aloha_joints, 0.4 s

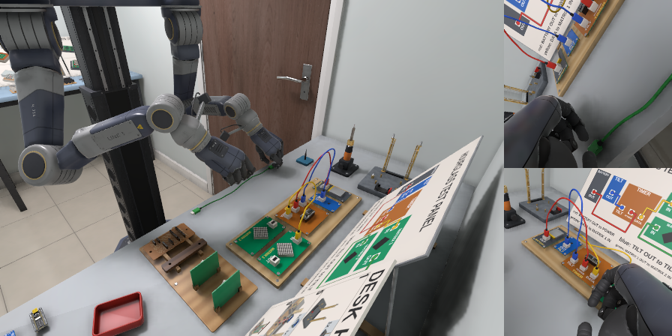R joints 22 36 -59 94 35 -68 32, 497 37 112, -13 37 -92, 94 34 0, 10, tips 18 29 106, 18 65 108, 7 43 74, -10 40 66, -22 39 59. L joints -9 -7 11 109 -14 -63 -8, 429 276 10, 1 34 -94, -100 3 0, 5, tips 17 -32 105, 18 -62 106, 6 -43 73, -10 -40 65, -21 -39 59. Torso joints 604. Base. Camera 913 -362 491, -57 63 -53, 74 68 1
[-0.151, -0.130, 0.186, 1.906, -0.245, -1.100, -0.136, 0.05, 0.017, -0.032, 0.105, 0.018, -0.062, 0.106, 0.006, -0.043, 0.073, -0.010, -0.040, 0.065, -0.021, -0.039, 0.059, 0.384, 0.627, -1.026, 1.634, 0.606, -1.187, 0.557, 0.11, 0.018, 0.029, 0.106, 0.018, 0.065, 0.108, 0.007, 0.043, 0.074, -0.010, 0.040, 0.066, -0.022, 0.039, 0.059, 0.604, 0.000, 0.000, 0.000]

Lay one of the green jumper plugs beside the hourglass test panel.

[-0.150, -0.147, 0.186, 1.874, -0.237, -1.051, -0.139, 0.08, 0.017, -0.031, 0.106, 0.018, -0.064, 0.108, 0.006, -0.043, 0.074, -0.010, -0.040, 0.066, -0.021, -0.039, 0.060, 0.384, 0.627, -1.025, 1.633, 0.606, -1.186, 0.557, 0.11, 0.018, 0.029, 0.106, 0.018, 0.066, 0.108, 0.007, 0.043, 0.074, -0.010, 0.040, 0.066, -0.021, 0.039, 0.059, 0.604, 0.000, 0.000, 0.000]
